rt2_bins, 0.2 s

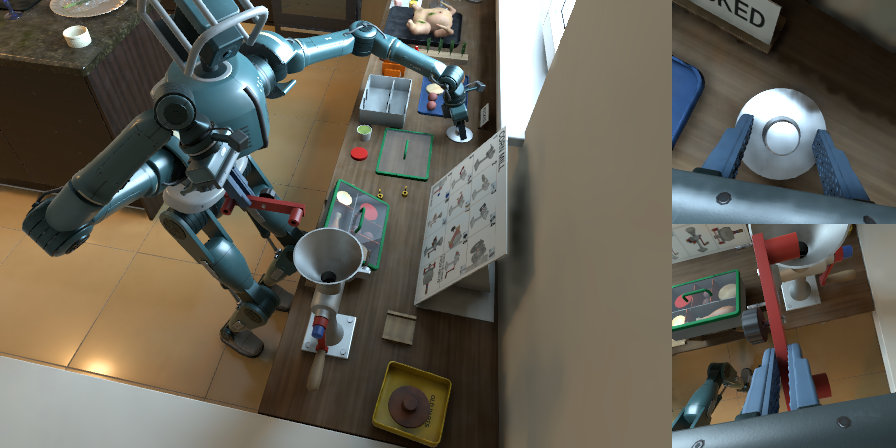R 327 -316 385, 40 10 -91, 23 -97 -1, 10. L 574 525 23, 30 16 -94, 48 -88 0, 56. Base. Camera 734 -789 1020, -27 58 -76, 90 43 0

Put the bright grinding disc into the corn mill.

0 128 128 128 128 128 128 255 128 128 128 128 128 128 217 128 128 128
